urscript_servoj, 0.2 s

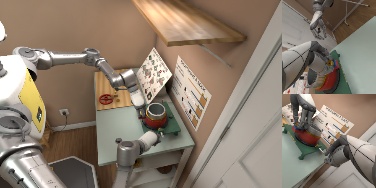R joints 57 75 -94 119 -24 -36 111, 607 -229 138, 39 16 -91, 84 34 42, 7, tips 17 39 135, 26 62 136, 7 62 135, -10 43 72. L joints 62 39 -66 109 65 -53 -12, 616 -23 148, 25 0 -97, -3 100 -1, 18, tips 16 -33 134, 26 -67 135, 7 -68 135, -11 -47 60. Torso joints 737. Base. Camera 345 -651 898, 30 69 -66, 93 -37 4
servoj([0.9869, 1.3143, -1.6491, 2.0802, -0.4145, -0.6321, 1.9409]) # right
rq_move(238) # right
set_thumb([0.017, 0.039, 0.135]) # right
set_index([0.026, 0.062, 0.136]) # right
set_middle([0.007, 0.062, 0.135]) # right
set_ring([-0.010, 0.043, 0.072]) # right
servoj([1.0876, 0.6787, -1.1563, 1.9091, 1.1318, -0.9313, -0.2038]) # left
rq_move(211) # left
set_thumb([0.016, -0.033, 0.134]) # left
set_index([0.026, -0.067, 0.135]) # left
set_middle([0.007, -0.068, 0.135]) # left
set_ring([-0.011, -0.047, 0.060]) # left
set_torso([0.737])
set_base([0.000, 0.000, 0.0000])

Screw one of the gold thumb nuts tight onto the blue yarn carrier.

servoj([0.9872, 1.3132, -1.6484, 2.0762, -0.4133, -0.6281, 1.9420]) # right
rq_move(240) # right
set_thumb([0.016, 0.039, 0.135]) # right
servoj([1.1848, 0.6503, -1.1456, 1.7150, 1.6485, -0.9967, -0.9139]) # left
rq_move(249) # left
set_thumb([0.015, -0.047, 0.130]) # left
set_index([0.024, -0.061, 0.133]) # left
set_middle([0.007, -0.059, 0.132]) # left
set_ring([-0.011, -0.046, 0.060]) # left
set_base([0.000, 0.000, -0.0001])
